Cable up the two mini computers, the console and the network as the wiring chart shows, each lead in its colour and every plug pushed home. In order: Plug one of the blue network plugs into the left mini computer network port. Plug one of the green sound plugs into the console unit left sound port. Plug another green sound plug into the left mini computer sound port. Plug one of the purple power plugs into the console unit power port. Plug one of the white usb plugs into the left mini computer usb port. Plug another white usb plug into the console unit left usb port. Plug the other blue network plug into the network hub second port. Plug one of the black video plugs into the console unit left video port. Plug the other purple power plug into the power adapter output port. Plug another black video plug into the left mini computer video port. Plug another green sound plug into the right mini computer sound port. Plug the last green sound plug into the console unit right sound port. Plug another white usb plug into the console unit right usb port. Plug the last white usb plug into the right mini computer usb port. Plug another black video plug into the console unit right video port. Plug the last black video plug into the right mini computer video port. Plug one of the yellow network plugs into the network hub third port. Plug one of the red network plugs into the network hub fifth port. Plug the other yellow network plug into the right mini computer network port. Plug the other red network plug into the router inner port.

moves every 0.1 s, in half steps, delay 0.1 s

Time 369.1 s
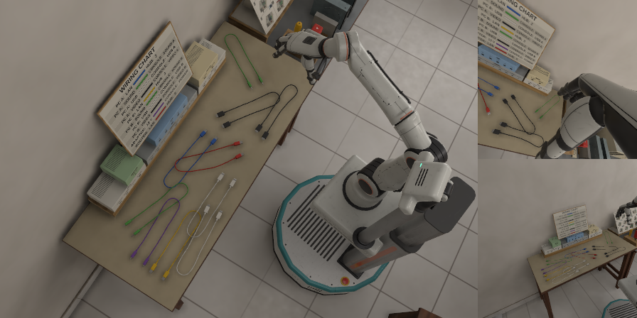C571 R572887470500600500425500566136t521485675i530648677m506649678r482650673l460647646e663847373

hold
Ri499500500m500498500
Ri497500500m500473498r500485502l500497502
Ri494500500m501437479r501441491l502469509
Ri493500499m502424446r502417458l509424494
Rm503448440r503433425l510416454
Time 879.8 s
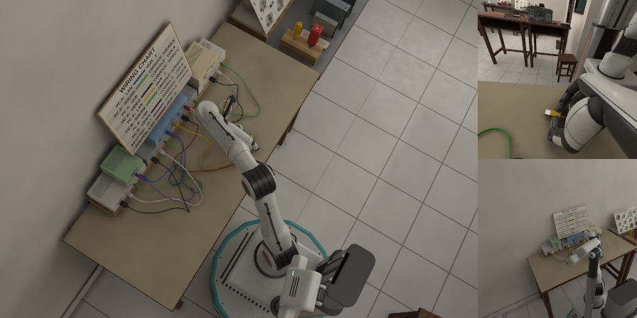C571 R540996442534589529565499424000t525550654i526580657m510564589r486560580l469559573e541896365

R504444523500482500500t501511495i502489494
R505444538501470499500t501509496i501490495m500501499
R506446547501466499500t501511495i501489494
R504448548500464497500t501512495i501487493
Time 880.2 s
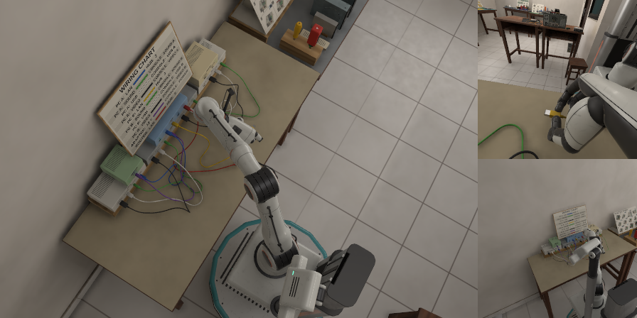C571 R541984449529589534577500436000t525550654i527580657m509564589r486561579l469559572e543894362

R504446548500464497500t501514494i502486492
R504446548501464499500i503485492
R506442549503464500500
R504442548501464499500
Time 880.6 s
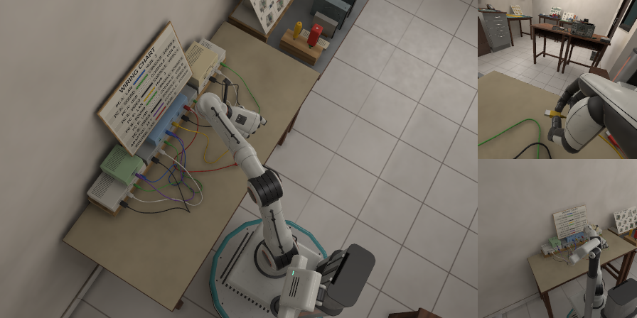C571 R541973460520590540591498459000t525550654i527580657m509565588r486561579l469559572e545891358

R506442547503464497500
R504448545503464497500
R497460538503462500500
R490476531503464500500
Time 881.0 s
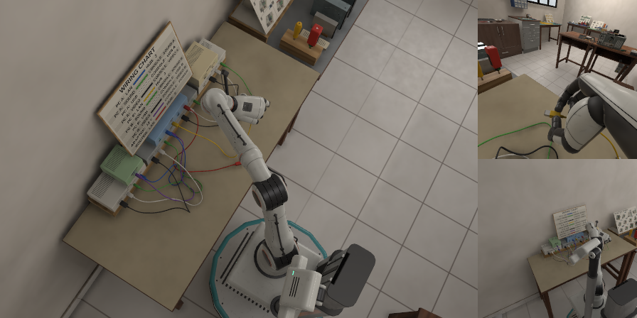C571 R541962471509589544599497486000t525550654i527580657m509565588r486561579l469559572e549888354

R485490525503464500500
R481502518503464500500
R476512511503464500500
R471520508503462500500
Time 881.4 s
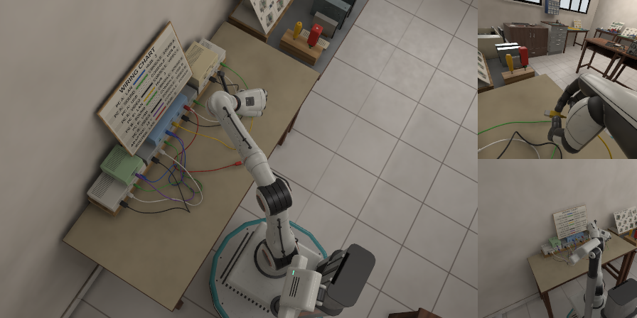C571 R536961477497589545599497513000t525550654i527580657m509565588r486561579l469559572e552885350

R471522508503462500500
R471522508501464499500
R472522507500464500500
R470524505501464501500
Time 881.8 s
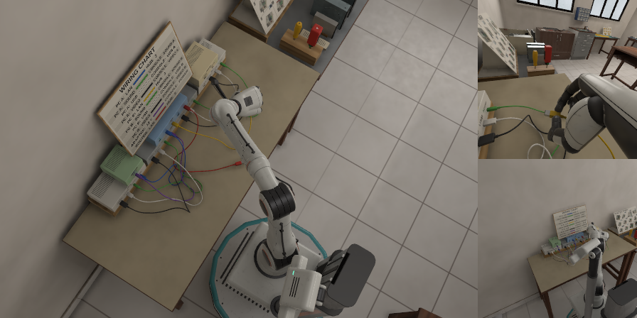C571 R529965479487589543592495539000t525550654i527580657m509565588r486561579l469559572e554884345

R469524507503464503500
R471522508501464501500
R469524509503464500500
R465526511503464500500
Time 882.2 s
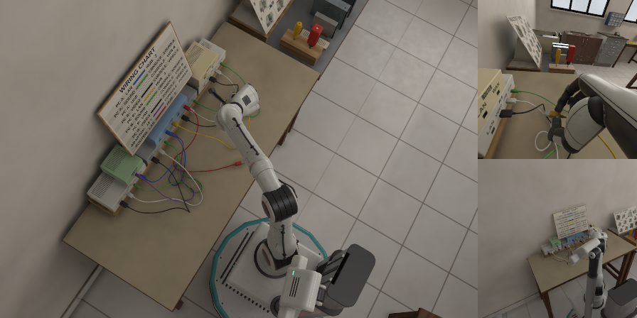C571 R522971481475589538577495563000t525550654i527580657m509565588r486561579l469559572e556883344

R452536518501466501500
R444542527501472501500
R446538529501484501500
R455528524
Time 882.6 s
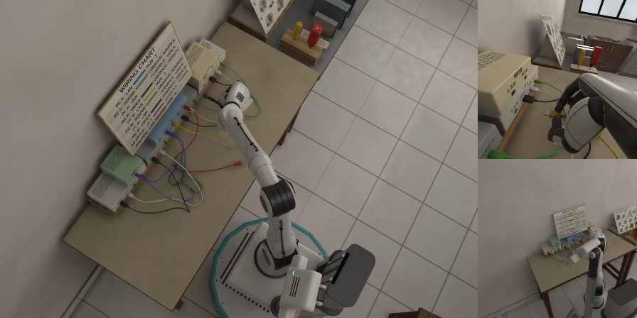C571 R510979485468589532561494579000t525550654i527580657m509565588r486561579l469559572e554884348

R475516512
R493504502
hold
Rt501510495i501489494
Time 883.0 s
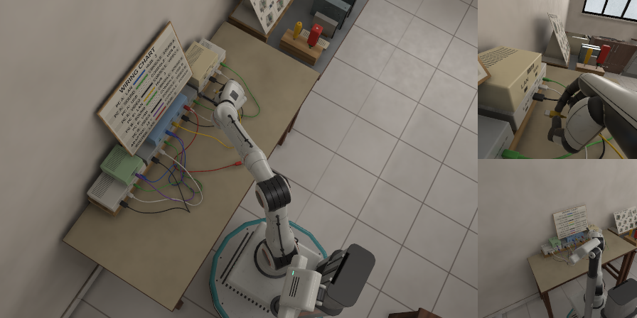C571 R506982488467589532560494579000t525550654i527580657m509565588r486561579l469559572e551887353

Rt500506497i500493496
hold
hold
hold
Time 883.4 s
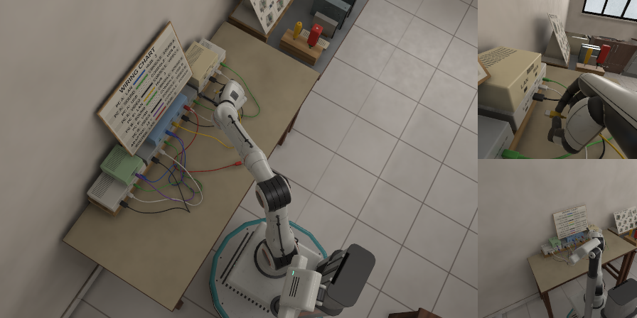C571 R506982488467589532560494579001t524550654i526580657m509565588r486561579l469559572e551887353

R489498503
R476496508499502499500
R469496512
R471496514499502499500t501508497
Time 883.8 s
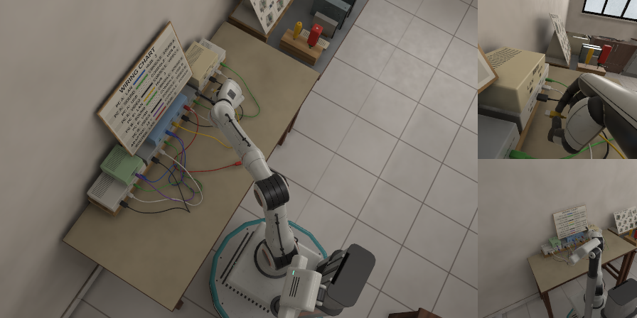C571 R502981489468589532561494579001t524550654i526580657m509565588r486561579l469559572e550888354

R473496511500502500500t501509496i502491495
R478496509t501511496i502489495
R486496506t501512495i502488494
R493498504i502489494
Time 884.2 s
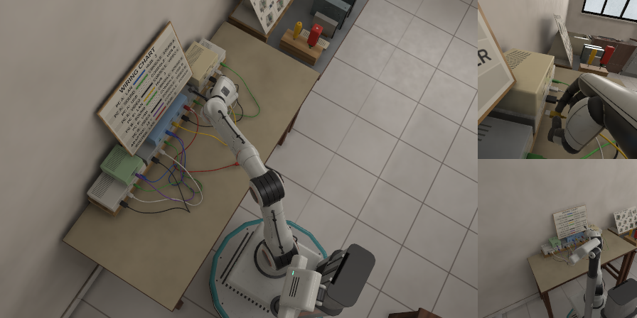C571 R497981492469589532562494578001t524550654i526580657m509565588r486561579l469559572e547890358

R496496502t501507497i501493496
hold
hold
hold
hold
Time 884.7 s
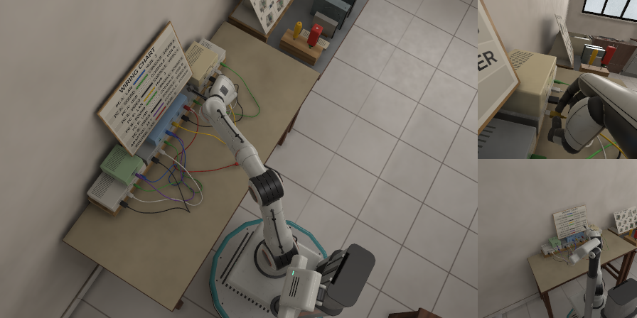C571 R496981493468589532562494578001t524550654i526580657m509565588r486561579l469559572e546891359

hold
R503498497
hold
hold
R500496497
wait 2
R500498500
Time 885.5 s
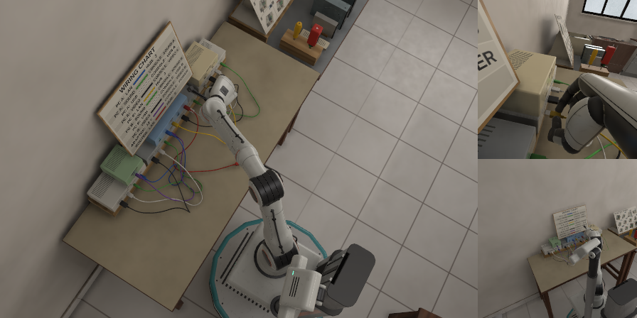C571 R496981493468589532562494578001t524550654i526580657m509565588r486561579l469559572e546891358

hold
R497498500
R496496502
R494498503
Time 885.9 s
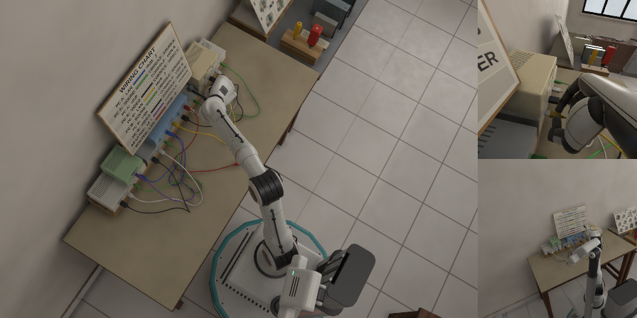C571 R495981493468589532562494578001t524550654i526580657m509565588r486561579l469559572e546891359

R493498502t501508497i501492496
R493498502500500500500t502509497i502491496
Rt502510496i502489494
Rt503512495i503488493
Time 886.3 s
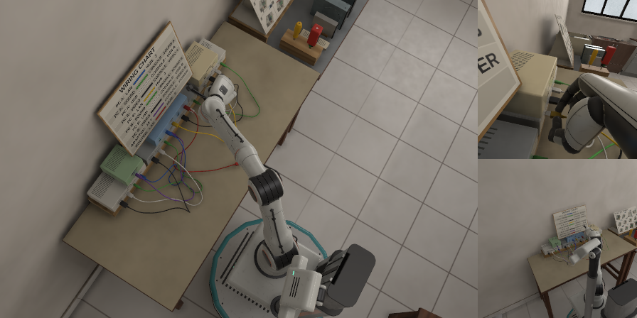C571 R495981493469589532562494578001t523550654i526580657m509565588r486561579l469559572e546891359

Rt503513495i503486493
Rt503515494i503485492
hold
R493500502500500500500
R494502497500504500500
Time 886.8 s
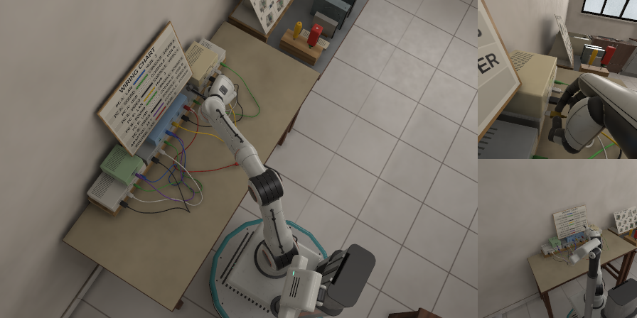C571 R495981493469589532562494578000t523551654i527580657m509565588r486561579l469559572e546891359

R496502496500510500500
R497504500
R500502506
R499502504
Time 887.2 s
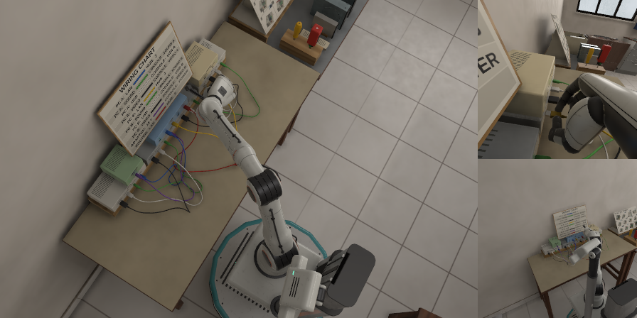C571 R495981493470589534566494575000t523551654i527580657m509565588r486561579l469559572e545892359

R497502500
hold
R497498500
hold
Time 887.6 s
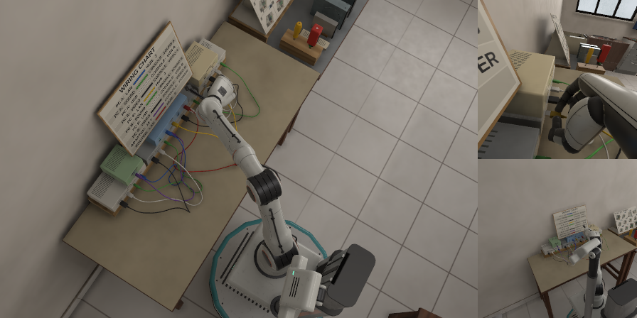C571 R495981493470589534566494574000t524550654i527580657m509565588r486561579l469559572e544892360

hold
hold
R494498503t505522489i504478487m500499501r500500501l501500501
R490498507t506529484i506473482
R486500509t506530483i506472481
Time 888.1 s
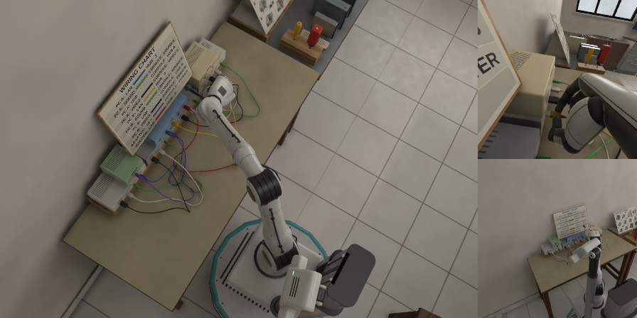C571 R495981493470589534566494574000t524550654i526580657m509564589r486561580l469559572e544892360

R485502510501498499500r499500499
R485502510503500497500l500500499
R488502507503504497500
R488502507503504500500
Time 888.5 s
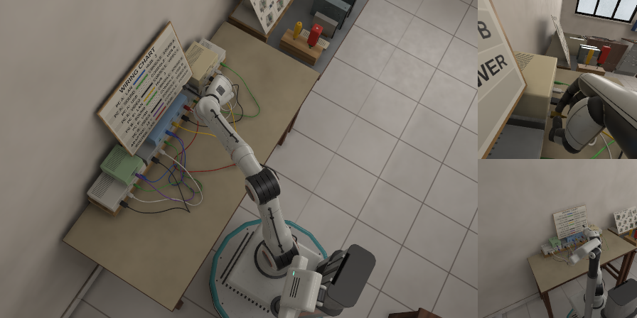C571 R494981494472589535567492574000t523551654i526580657m510564589r485561580l469559573e543893361

R485502508504506498500
R483502509504506498500
R485502510503506497500
R486502509503506497500
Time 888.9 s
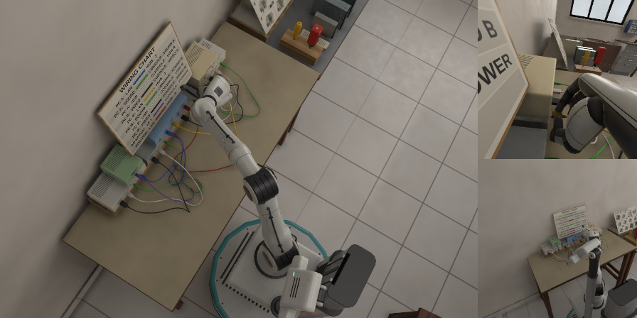C571 R493981495474588539570490570000t520551653i526580657m510564589r485561579l468559572e541894361

R485502510
R485504510503504497500t509529485i507470480
R485504510503504497500
R486504512501504499500
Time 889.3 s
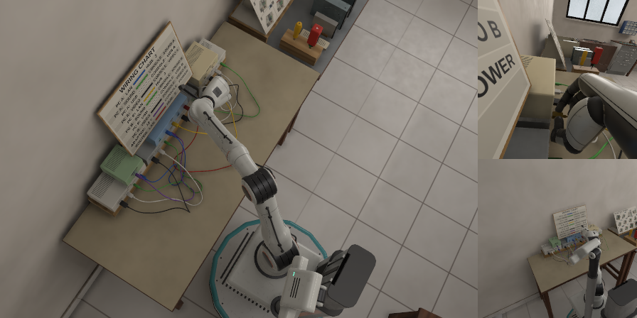C571 R493981495476588541572488568000t519552653i526581658m510564589r485561579l468559572e540894362

R486504512501502499500
hold
hold
hold
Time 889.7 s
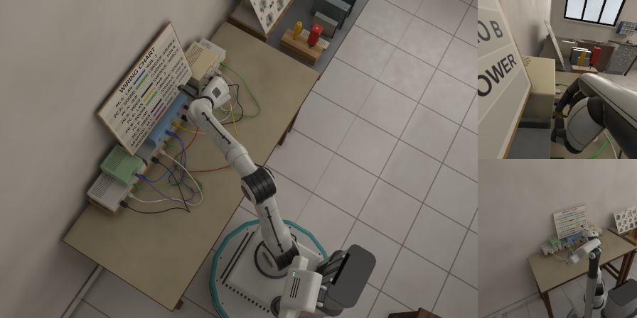C571 R492981495476587542573488567000t518552652i526581658m510564589r485561579l468559572e540895362

R486502512497498500500
R486502512496498502500
R486502512494496500500
R485502510494496500500
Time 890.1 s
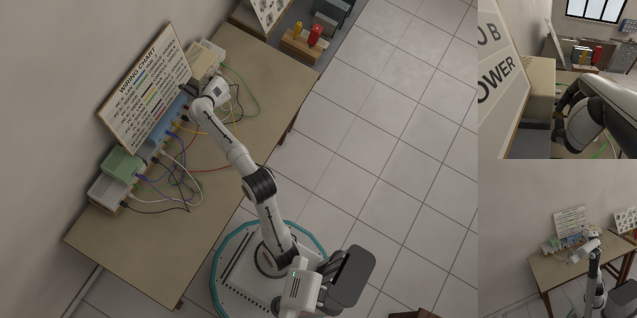C571 R492981495475588540573490568000t518552653i526581658m510564589r485561579l468559572e540894362

R486502509496498502500
R488502507497498500500
R489502506
R488502507
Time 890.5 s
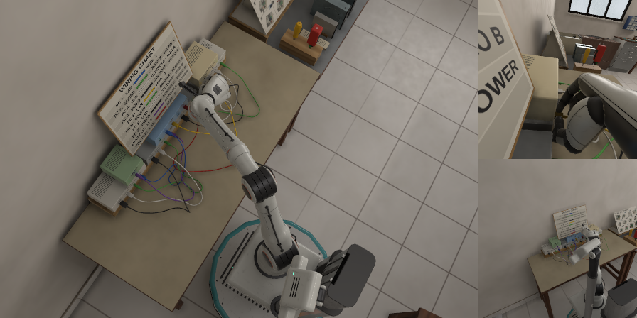C571 R492980495473589537572493569000t518552653i526580658m510564589r485561579l468559572e540895363

hold
hold
R497502500t505515493i503484491
Rt500499500i500499500
Ri500501500
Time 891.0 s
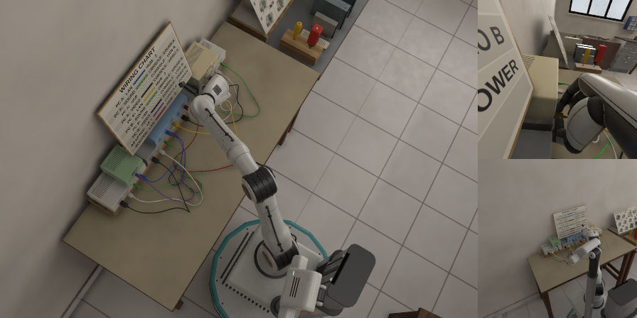C571 R492980495473589537571492570000t519552653i526580658m510564589r485561579l468559572e541895362

R496502499t500498500i500502500
R500502494t500498500i500502500
R507498493t500497500i500502500
R515482490499500501500t502495501i499507499m500499506r500498505l501498504
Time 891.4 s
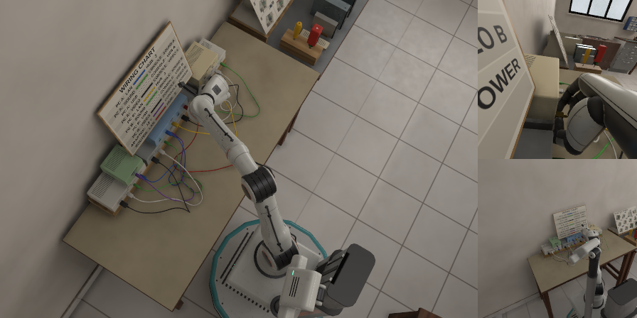C571 R491981495474589537571492570003t518549653i525584658m510564589r485561579l468559572e540895362

R525464485t504496501i499507498m500498510
R539448476496496504500t505498501i500504499m499498510r501496506l501497508
R549444472495494506500t504499500m499500508r500499507l501499505
R551446471493494507500t502498500m500500506r500499506l501500504
